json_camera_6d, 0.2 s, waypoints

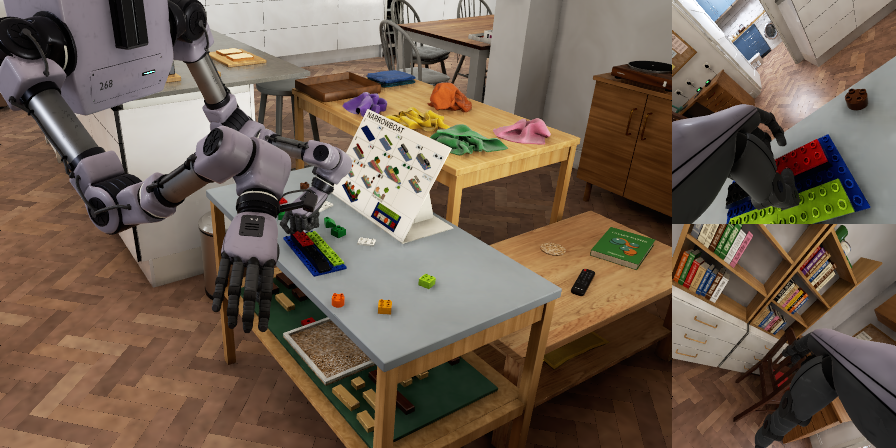R -114 123 904, -10 98 20, 6 20 -98, 96, tips 15 -12 123, 26 105 124, 5 106 125, -16 106 122, -40 102 103. L -97 26 1732, -1 89 46, 83 -25 50, 19, tips 15 -23 108, 23 -70 109, 5 -43 70, -11 -40 62, -27 -39 56. Base. Camera 869, 1 -89 -46
{"right": {"position": [-0.114, 0.123, 0.904], "rotation": [0.993, 0.088, 0.077, 0.058, 0.204, -0.977], "gripper": 0.096, "thumb": [0.015, -0.012, 0.123], "index": [0.026, 0.105, 0.124], "middle": [0.005, 0.106, 0.125], "ring": [-0.016, 0.106, 0.122], "little": [-0.040, 0.102, 0.103]}, "left": {"position": [-0.097, 0.026, 1.732], "rotation": [-0.560, -0.387, 0.733, 0.829, -0.251, 0.500], "gripper": 0.019, "thumb": [0.015, -0.023, 0.108], "index": [0.023, -0.070, 0.109], "middle": [0.005, -0.043, 0.070], "ring": [-0.011, -0.040, 0.062], "little": [-0.027, -0.039, 0.056]}, "base": [0.000, 0.000, 0.000]}

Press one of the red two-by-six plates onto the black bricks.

{"right": {"position": [-0.114, 0.123, 0.904], "rotation": [0.993, 0.088, 0.077, 0.058, 0.203, -0.977], "gripper": 0.096, "thumb": [0.015, -0.012, 0.123], "index": [0.026, 0.105, 0.124], "middle": [0.005, 0.106, 0.125], "ring": [-0.016, 0.106, 0.122], "little": [-0.040, 0.102, 0.103]}, "left": {"position": [-0.097, 0.026, 1.730], "rotation": [-0.560, -0.386, 0.733, 0.828, -0.250, 0.501], "gripper": 0.019, "thumb": [0.015, -0.022, 0.108], "index": [0.023, -0.070, 0.109], "middle": [0.005, -0.043, 0.074], "ring": [-0.011, -0.040, 0.066], "little": [-0.027, -0.038, 0.059]}, "base": [0.000, 0.000, 0.000]}
